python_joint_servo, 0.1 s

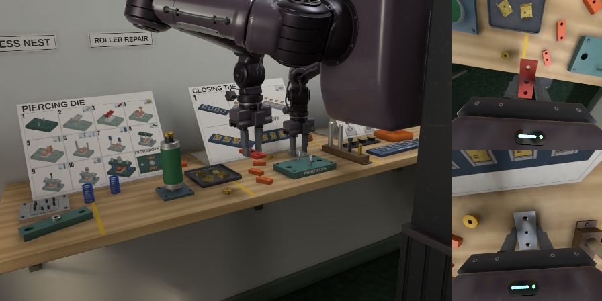R joints 93 20 -121 72 -62 12 143, 561 -148 15, 0 0 -100, 1 -100 0, 40. L joints 111 45 -116 128 -72 5 -4, 365 161 121, 0 0 -100, 8 -100 0, 31. Torso joints 778. Base. Camera -466 633 399, 87 -41 -28, -44 -90 -5
right.servo_j([1.632, 0.357, -2.116, 1.258, -1.084, 0.209, 2.496])
right.gripper.move(0.040)
left.servo_j([1.936, 0.784, -2.028, 2.240, -1.258, 0.080, -0.076])
left.gripper.move(0.031)
torso.move(0.778)
base.move(0.000, 0.000, 0.000)

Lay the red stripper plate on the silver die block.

right.servo_j([1.664, 0.375, -2.102, 1.295, -1.108, 0.212, 2.488])
right.gripper.move(0.030)
left.servo_j([1.937, 0.786, -2.027, 2.243, -1.259, 0.080, -0.074])
left.gripper.move(0.000)
